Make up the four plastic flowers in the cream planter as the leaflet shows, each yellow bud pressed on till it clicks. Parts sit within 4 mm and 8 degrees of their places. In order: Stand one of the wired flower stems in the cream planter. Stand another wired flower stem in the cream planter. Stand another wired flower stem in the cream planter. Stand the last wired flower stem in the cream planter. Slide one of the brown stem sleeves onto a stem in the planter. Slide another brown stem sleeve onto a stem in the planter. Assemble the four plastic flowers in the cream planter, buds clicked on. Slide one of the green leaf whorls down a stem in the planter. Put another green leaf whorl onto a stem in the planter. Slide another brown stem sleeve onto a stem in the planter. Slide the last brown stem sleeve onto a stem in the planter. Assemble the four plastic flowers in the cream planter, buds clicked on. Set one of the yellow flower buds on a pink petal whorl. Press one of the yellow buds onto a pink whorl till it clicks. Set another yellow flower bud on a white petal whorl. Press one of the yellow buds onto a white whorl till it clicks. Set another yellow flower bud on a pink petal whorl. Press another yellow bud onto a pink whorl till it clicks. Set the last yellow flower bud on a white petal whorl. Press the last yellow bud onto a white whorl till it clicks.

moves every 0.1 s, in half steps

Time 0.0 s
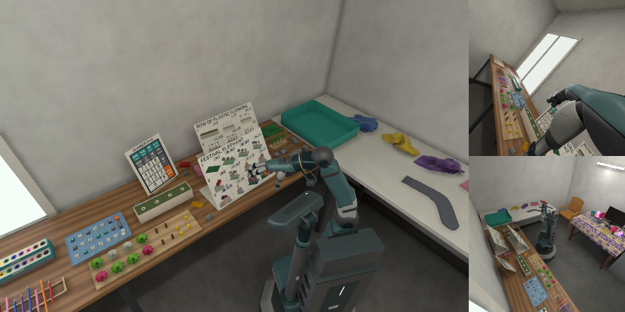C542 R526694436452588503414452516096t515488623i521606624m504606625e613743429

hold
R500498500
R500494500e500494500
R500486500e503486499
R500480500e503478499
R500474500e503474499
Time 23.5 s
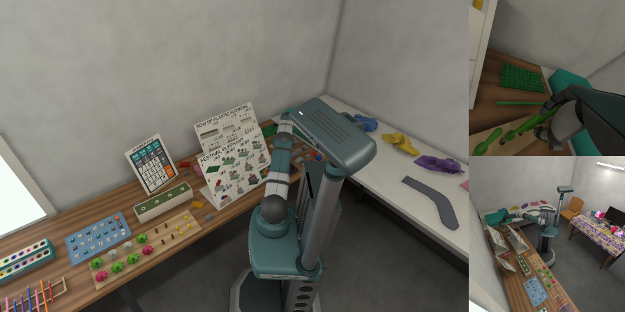C542 R577778616500600500522500597023t515528624i524566625m506566626e555702504

hold
Rt500505500i500494500m500494500
Rt500505500i500494500m500494500
Rt500504500i500494500m500494500
Rt500504500i500494500m500494500
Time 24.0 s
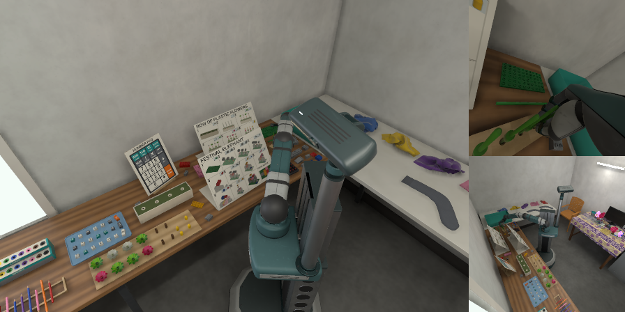C542 R577778616500600500522500597007t515535625i524557626m506556626e555702504

Rt500500499i500499500m500494500
Rt500502499i500498499m500499499
Rt501507498i499496498m500499498
Rt501509498
R500498500m500498499
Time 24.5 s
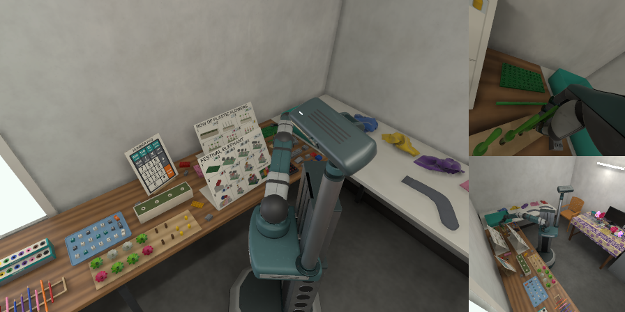C542 R577778616500600500522500597004t515536624i524556626m506555625e555702504

R500488500
R500474500i499495499
R498456499
R498440499
R500420500
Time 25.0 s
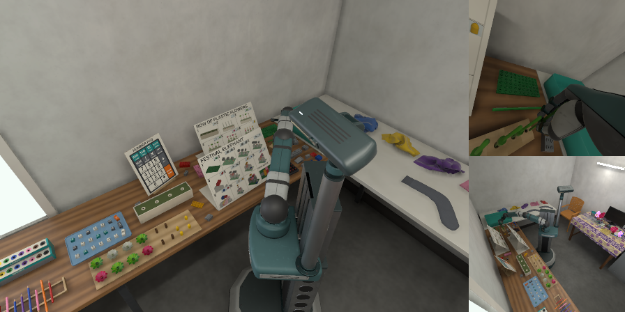C542 R577767616500600500522500597004t515536624i524556626m506555625e555697503

R496408502
R464414502500496500500
R432428499500490500500
R414448484500488500500
R406464467500488500500t501507498i498495498
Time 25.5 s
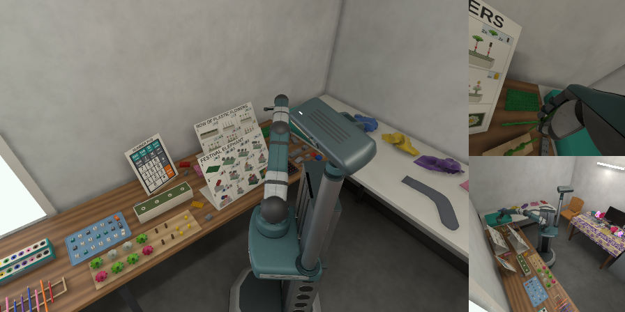C542 R562747614500600500515500599004t515536624i524556626m506555625e549684500

R404474455500486500500
R406482449500486500500t501508497m500497498
R406486447499486502500t501509497i499494497m500496498
R406488442499486502500
R407490441499486502500i499494498m500497499
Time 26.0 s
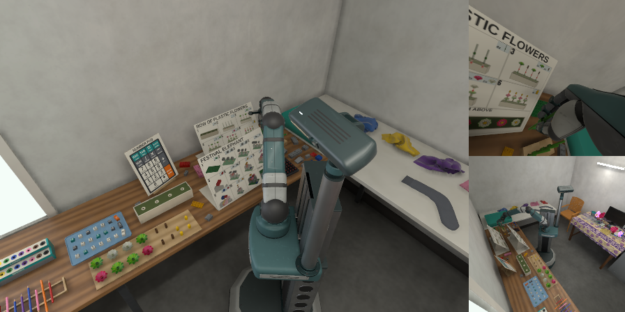C542 R537743600500600501502499600004t515536624i524556625m506554625e538664488

R407492441497486501500
R408494439497484501500
R408496436500484500500
R409496434500484500500
R412496434497484501500
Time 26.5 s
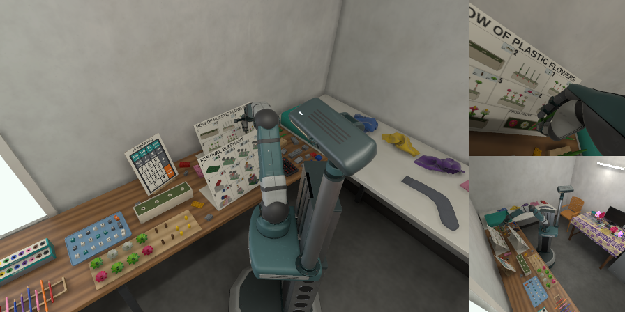C542 R512741583500600501487499599004t515536624i524556626m507555625e530652476

R412496434497484501500
R410496433500482500500
R410496433500482500500
R411496431499482502500
R410498433497482501500
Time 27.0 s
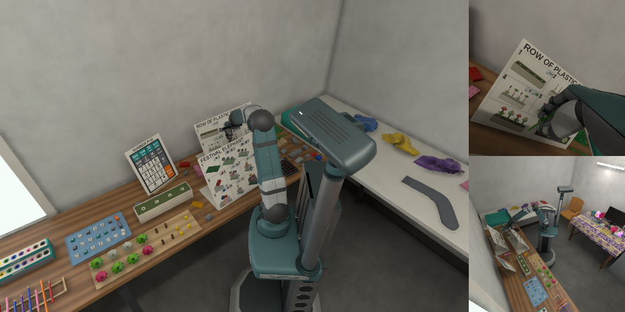C542 R489740564500600501470499595004t515536624i524556626m507555625e524646465

R410498433498480499500
R409498432500480500500
R410498430500480500500
R411498431500480500500
R410500430500478500500
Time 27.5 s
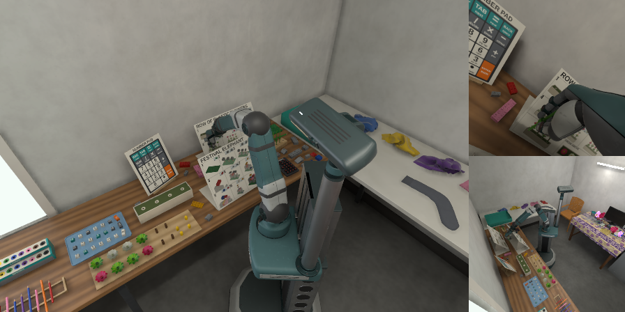C542 R465740546500600501452500588003t515537624i524556626m507555625e519643456

R410500430500478500500
R410500430497478501500
R411502428497478501500
R414504428499478502500
R415504426499478502500
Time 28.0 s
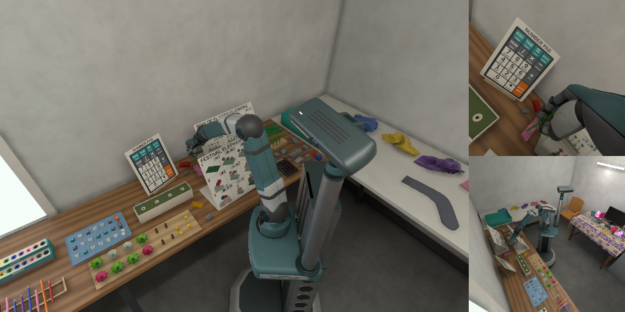C542 R442741527500600500434500575003t515537624i524555626m506555625e513642451

R416506425499478502500
R417510423500478500500
R418512421500478500500
R422516419499480502500t502508498
R425522421499480502500
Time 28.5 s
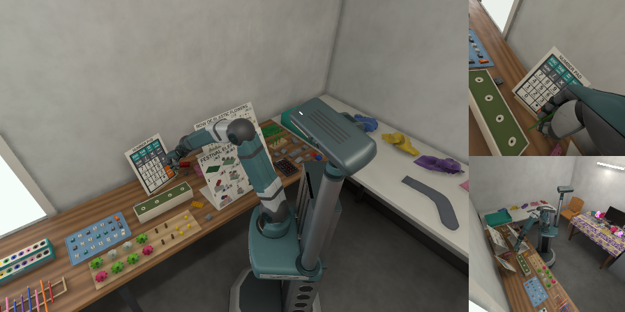C542 R420744507500600500420500561003t515537624i524555626m506555625e505643447

R436530431500482500500
R450534446500486500500
R470534467499492502500
R487530484
R496518492
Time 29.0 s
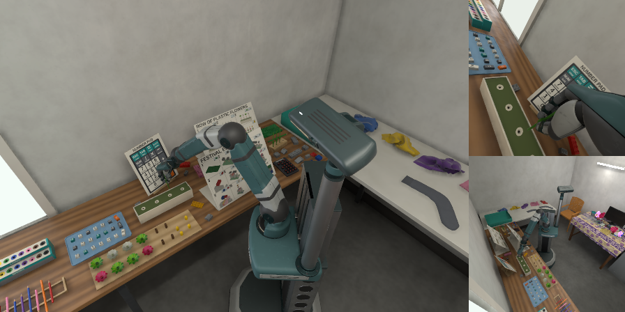C542 R411753497500600500415500553003t516537624i524556626m506555625e498647447

R498508496
R498504499
hold
hold
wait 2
R495516504
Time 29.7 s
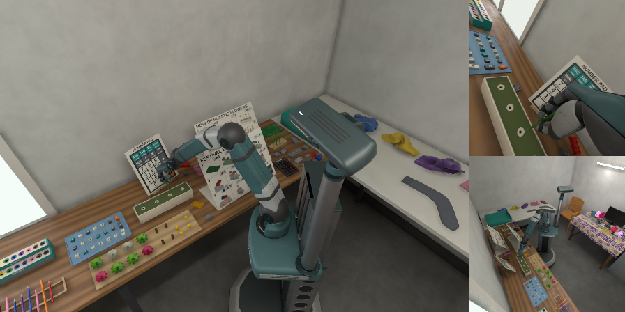C542 R411753497500600500415500553003t516537624i524556626m506555625e497647447

R491534506
R494544505
R498546503
R500538500
R500526500
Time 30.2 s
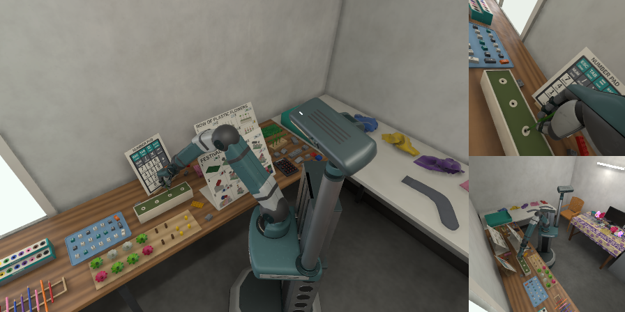C542 R410764498500600500415500553003t516537624i524556626m506555625e491652451

R503520499
R504520498
R502524497
R502528497
R501526498
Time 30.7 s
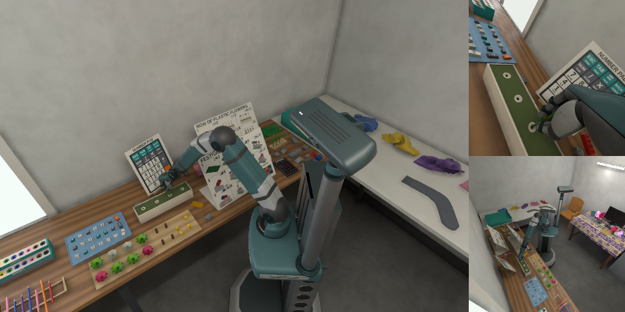C542 R410770497500600500415500553003t516537624i524556626m506555625e489655453

R503524499
R503518499t500505498i499495498m500498499
R500512500
R500506500
hold
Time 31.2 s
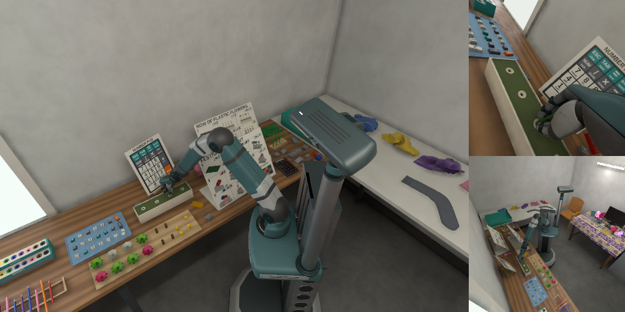C542 R410775497500600500415500553004t515536624i525555625m507554625e487657454

hold
Rt501503500i499498500m500499500
R500496500t500500501i500499500m500499500
R500484500t500498500i500502500m500502500
R500470500t500496499i500504499m500504499
R500448500t500490499i500512499m500513499
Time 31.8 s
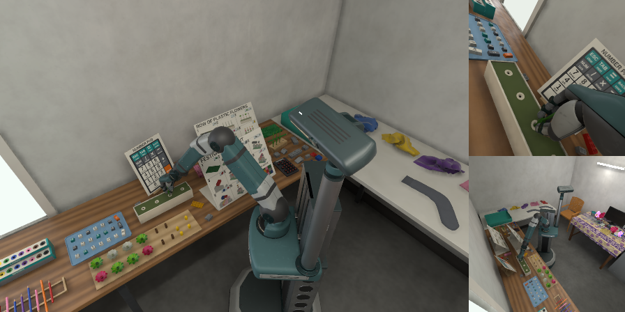C542 R410771497500600500415500553008t515534624i525557625m506556625e488655453

R500430500i499512500m500513500
R500412500t500495500i499507500m500508500
R504404505m500502501
R528418529500508500500t500501500i500499500
R553442556500514500500
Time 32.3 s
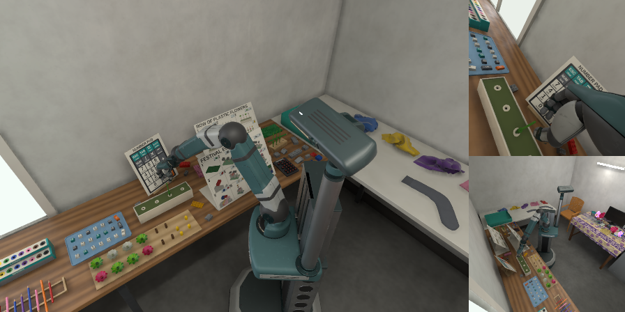C542 R413749500500600500417500555026t515526624i524567625m507567625e500646447

R567462571500518500500
R573474577500520500500
R576482580500522500500
R578488581498522499500
R581490580499522497500
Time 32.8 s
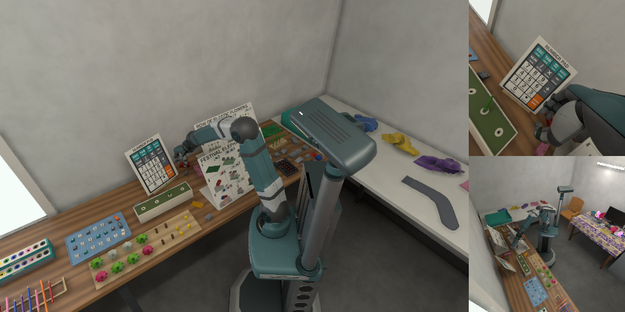C542 R430742518500600500428500569025t515527624i524567625m507567625e509643450

R581490580501522498500
R583492577502522501500
R584494575500522500500
R587496575501522498500
R587496575501520498500
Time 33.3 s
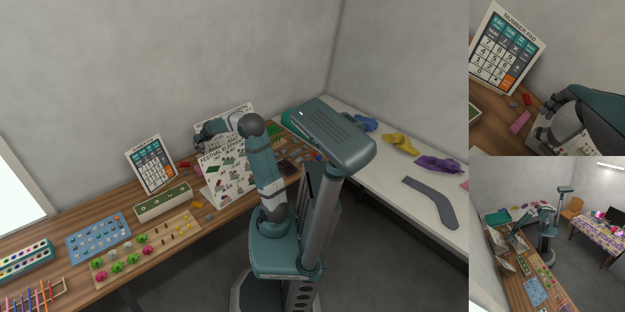C542 R455740540500600500446500584025t515527624i524567625m507567625e515643455

R588496573501520498500
R589498572500522500500
R590500570500522500500
R590500570501520498500
R589498569501520498500
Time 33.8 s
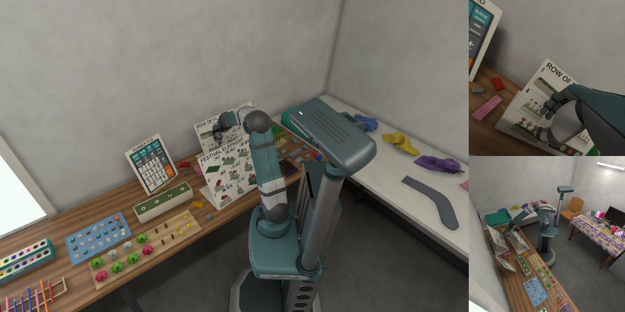C542 R478739559500600499463500593025t515527624i524567625m507567625e521645462

R591500568502520501500
R593500567503520499500
R593500567501518498500
R591500566500518500500
R592502564500518500500
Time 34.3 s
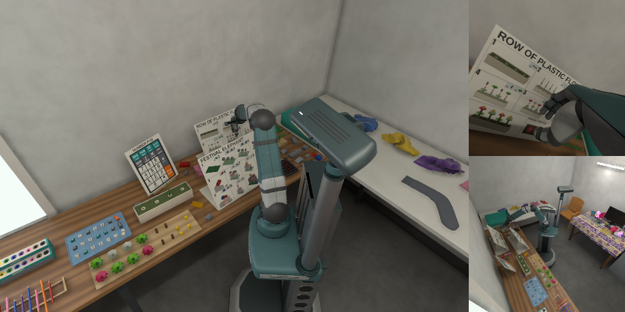C542 R502739577500600500481500598025t515527624i524567625m507567625e527649471

R594502561501518498500
R595502559501516498500
R597502557501516498500
R599504554500516500500
R599504550502518501500
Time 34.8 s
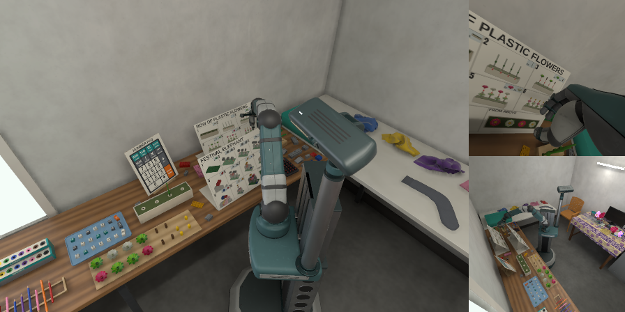C542 R528740593500600499497501600025t515527624i524567625m507567625e534657482

R602502546503516499500
R602504542501516498500
R604506540500516500500
R605510539501516498500
R601516536501514498500
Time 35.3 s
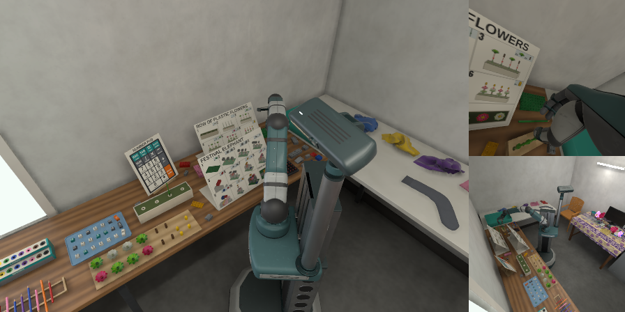C542 R555742605500600500513500599025t515527624i524567625m507567625e545668491

R589522530501512498500
R569530523501510498500
R541530514
R518528505
R507518500500502500500
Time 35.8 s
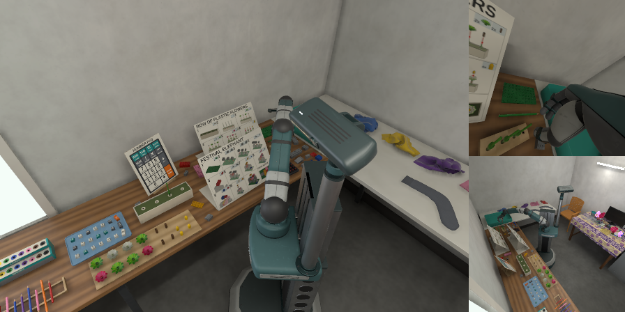C542 R571749611500600500520500598025t515527624i524567625m507567625e551679497

R503510499
hold
R500500500
hold
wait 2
R495514504
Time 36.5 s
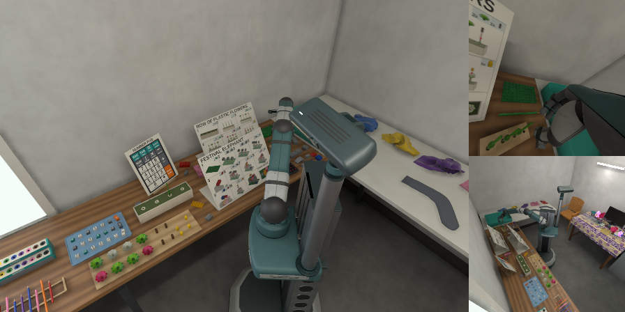C542 R571750611500600500520500598025t515527624i524567625m507567625e551680497

R491530506500498500500
R494550505
R499564502
R501572498
R502574497
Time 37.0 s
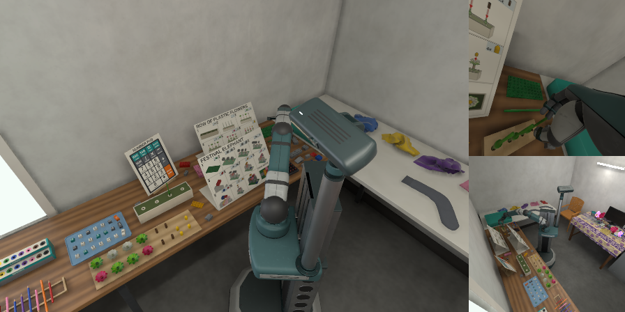C542 R570765612500600499520500598025t515527624i524567625m507567625e552686500

R502568497
R502554497
R502536497
R501520498
R500508500
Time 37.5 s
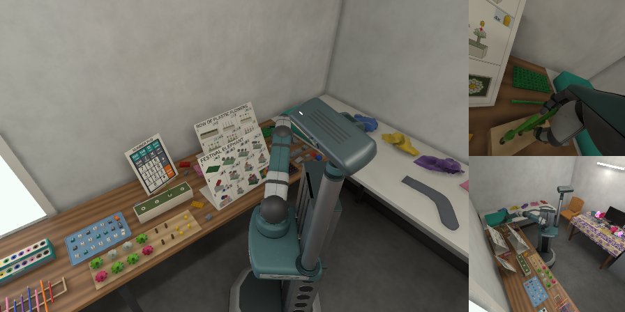C542 R571778611500600500520500598025t515527624i524567625m507567625e552691502

hold
hold
hold
Rt500503500i500496500m500495500
hold
Rt500503500i500496500m500495500
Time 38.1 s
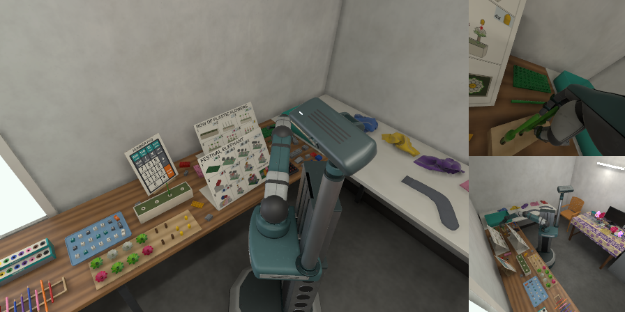C542 R571778611500600500520500598019t515529624i524563625m507563625e552691502

Rt500503500i500496500m500495500
Ri500496500m500495500
Rt500503501i500495500m500495500
Rt500503501i500495500m500494500
Rt500504500i500495500m500494500
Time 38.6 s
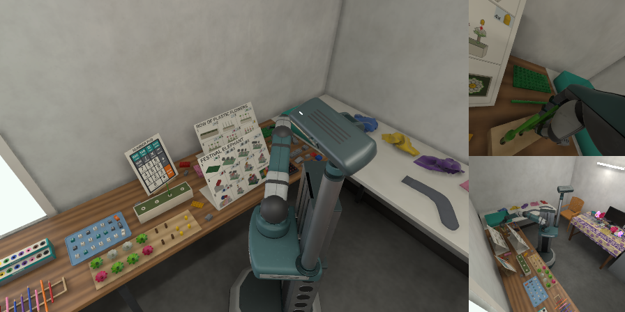C542 R571778611500600500520500598008t516533625i524557625m507555626e552691502

Rt500506500i500495500m500494500
Rt499501500i500495500m500499500
Rt500504499i499499500m500498499
Rt500508497i499498498m499496497
Rt501510496i499498498m499495497
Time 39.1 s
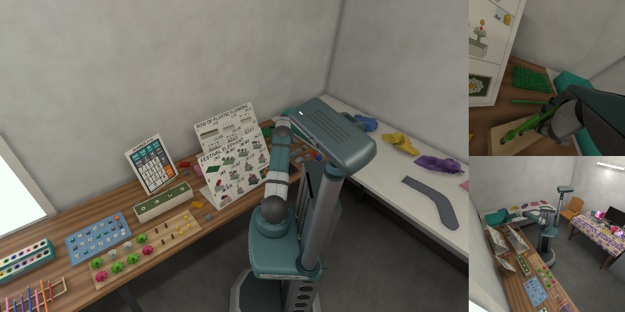C542 R571778611500600500520500598005t516534625i524555625m506553626e552691502

Rt500508498m499496498
R500494500
R500482500t500506499i499496499
R500464500t500506498
R501448498
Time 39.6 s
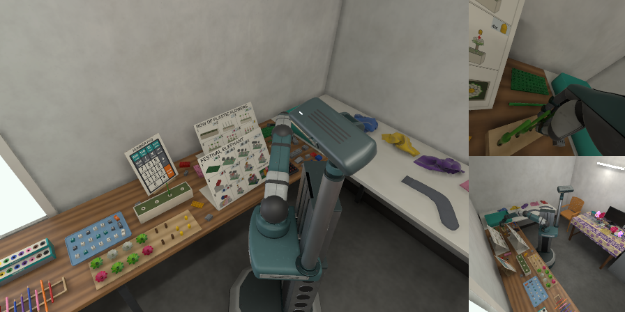C542 R571772611500600500520500598004t516535624i524555626m506552625e552689501

R501430506
R501414516
R483412515500498500500
R447424502500492500500
R419444483500488500500
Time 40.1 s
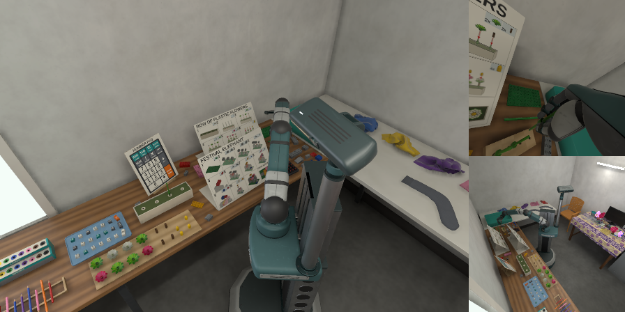C542 R563751613500600500516500599004t515535624i524555626m506552625e549682499

R408460468500488500500
R405472458500486500500
R402480452500486500500t500507498
R402484449500486500500t500506498m501498499
R403486447499486502500t500507498i499495498
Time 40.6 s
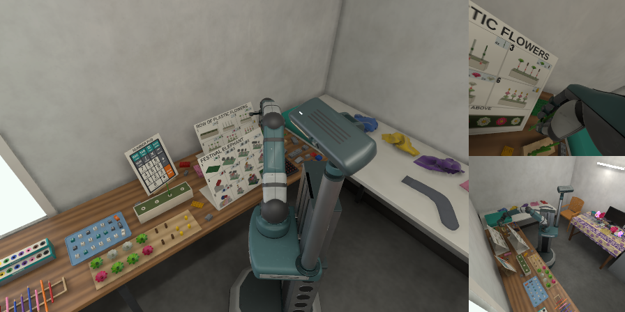C542 R538745600500600501503499600004t515535624i524555626m506552625e539665489

R404490445499486502500t500506498i499496498
R405492444498484499500t500507498
R405492441498484499500i498496498m499497498
R406494439500484500500t500508498i498495499
R408498436500484500500
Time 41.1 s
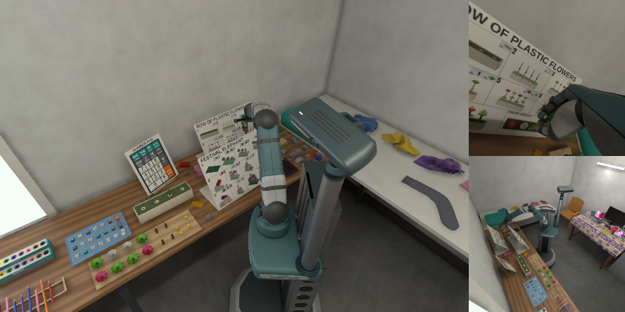C542 R512743584500600501487499599004t515535624i524555625m506553625e530654477

R408498436497482501500t501509498i499494498m500496499
R408498436497482501500
R409498434500482500500
R410500433500482500500
R407500433499482502500
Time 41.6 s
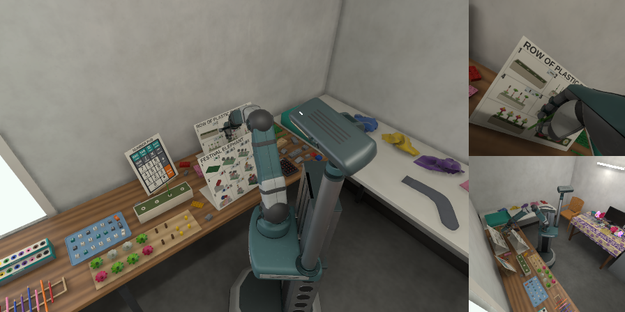C542 R488742566500600501470499595003t515535625i524555625m506552626e523647467

R407500433499480502500
R409498432500480500500
R410498430498480499500
R409500432498478499500
R409502432500478500500
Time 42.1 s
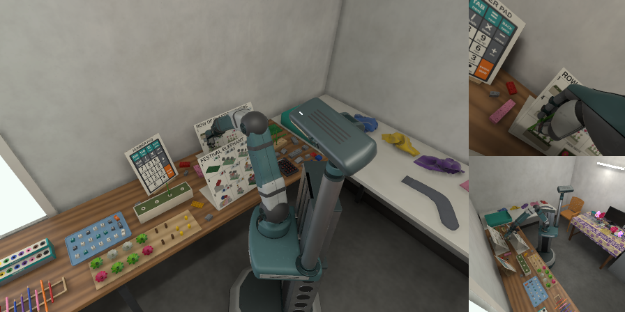C542 R464743548501600500451500587003t515535625i524555625m506552626e517644459

R408502429499480502500
R412500427499480502500
R412502427500478500500
R413504425500478500500
R415508422499478502500
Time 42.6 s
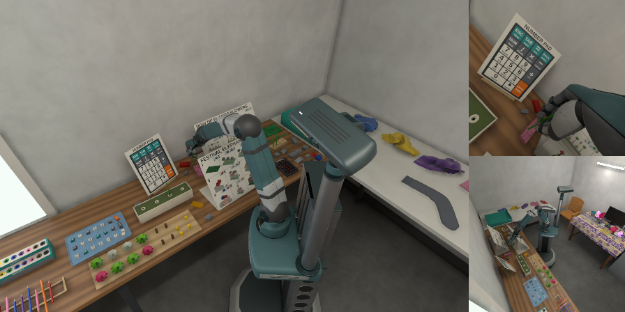C542 R441743529500600500435500576003t515535625i524555625m506552626e511643453

R422516419499478502500
R430528415500480500500
R445538421500482500500
R462546435500486500500
R479548454499492502500
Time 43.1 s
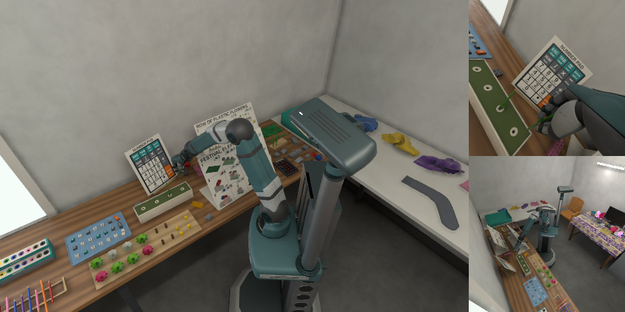C542 R427753510500600500423500564003t515535625i524555625m506552626e504645450

R490540476499496502500t500506498i498496498m500498498
R495526489
R498514496
R499506497i499495499m500498499
hold
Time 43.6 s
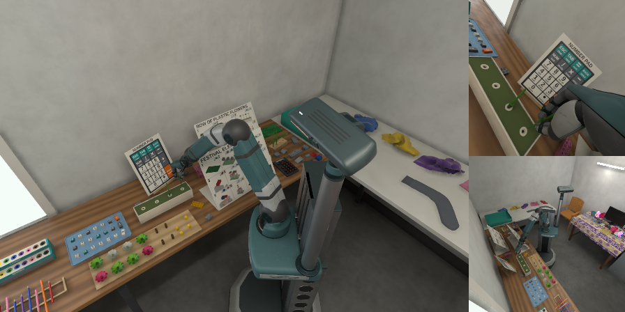C542 R426758507500600500422500563004t515535624i524555625m506553625e501646451

hold
hold
hold
hold
R499508502
R498518503
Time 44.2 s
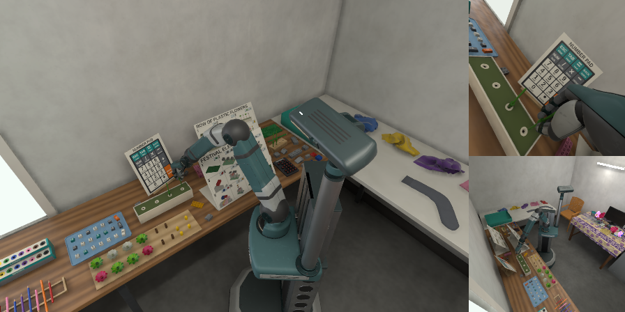C542 R425759508500600500422500563004t515535624i524555626m507553625e501647451

R498522503
R500524500
R500524500
R500522500
R500520500
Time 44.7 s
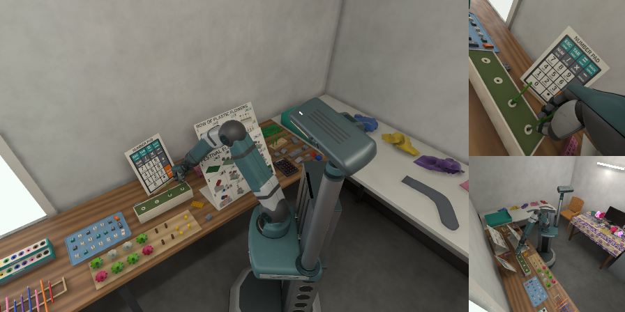C542 R425766508500600500422500563004t515535624i524555626m507553625e498649454

R503520499
R503524499
R503528499
R501526498
R501524498
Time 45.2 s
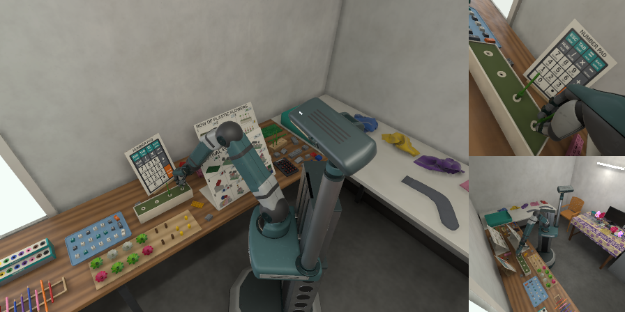C542 R426773508500600500422500563004t515535624i524555626m507553625e495652456

R500520500
R502514501
hold
hold
hold
R500500500t501504499i499496499m500498500
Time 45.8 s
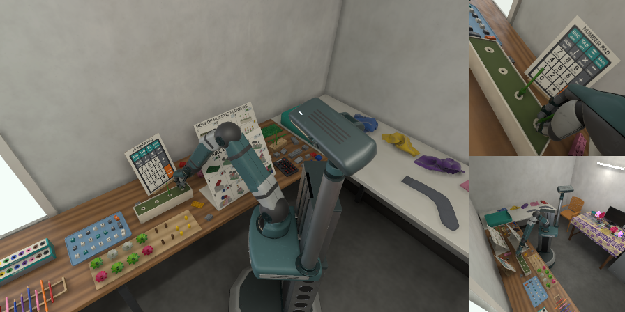C542 R426775508500600500422500563004t515535624i524555626m507553625e494654457

R500496500t500501500i500499500m500499500
R500484500t500499500i500501500m500501500
R500470500t500497500i500503500m500504500
R500448500t500495500i500505500m500506500
R500430500t500490499i500512499m500515499
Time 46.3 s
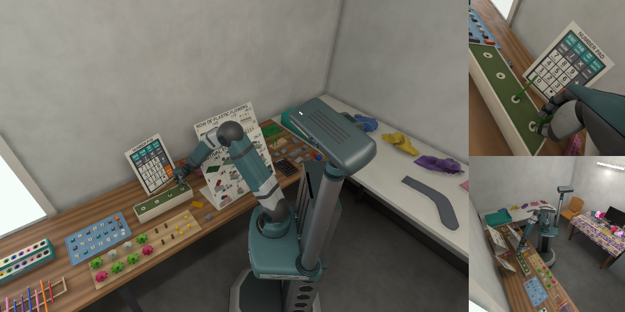C542 R426768508500600500422500563011t515532625i524558626m507557626e497650455

R500412500t500494500i500510500m500511500
R504404505t500497500i500506500m500507500
R518416534498508499500i500501500m500501500
R535436566498516499500t500501500
R551458581500518500500
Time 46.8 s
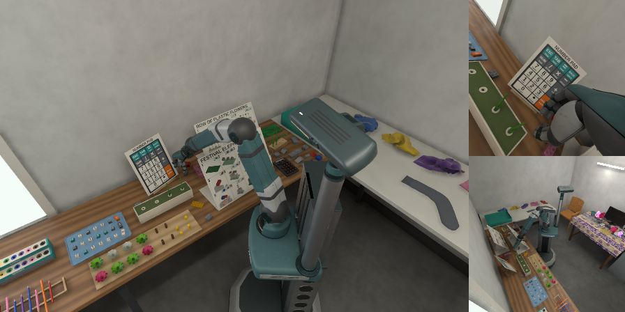C542 R430746515500600500426500568026t515526624i524567626m507567625e507643449

R563474585500520500500
R571486583500522500500
R579494579500522500500
R583498577501522498500
R587498575501520498500
